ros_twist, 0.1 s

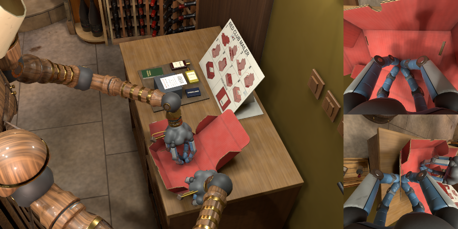R 624 -183 906, 0 50 -86, 71 60 36, 6, tips 0 -14 172, 11 0 171, 0 11 170, -13 -1 171. L 645 16 820, 3 -39 -92, -69 65 -30, 12, tips 0 12 174, 19 0 178, 0 -19 178, -14 -1 175. Base. Camera 224 -901 2329, 24 59 -77, 93 -38 0

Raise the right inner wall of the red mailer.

right_twist: {linear: {x: -0.001, y: 0.034, z: 0.018}, angular: {x: -0.62, y: 0.01, z: -0.01}}
right_gripper: {position: 0.000}
right_thumb: {thumb_x: 0.000, thumb_y: 0.000, thumb_z: 0.000}
right_index: {index_x: 0.000, index_y: 0.000, index_z: 0.000}
right_middle: {middle_x: 0.000, middle_y: 0.000, middle_z: 0.000}
right_ring: {ring_x: 0.000, ring_y: 0.000, ring_z: 0.000}
left_twist: {linear: {x: -0.002, y: -0.006, z: 0.001}, angular: {x: 0.00, y: 0.00, z: 0.00}}
left_gripper: {position: 0.020}
left_thumb: {thumb_x: 0.000, thumb_y: 0.000, thumb_z: 0.000}
left_index: {index_x: 0.000, index_y: 0.000, index_z: 0.000}
left_middle: {middle_x: 0.000, middle_y: 0.000, middle_z: 0.000}
left_ring: {ring_x: 0.000, ring_y: 0.000, ring_z: 0.000}
cmd_vel: {linear: {x: 0.000, y: 0.000}, angular: {z: 0.00}}
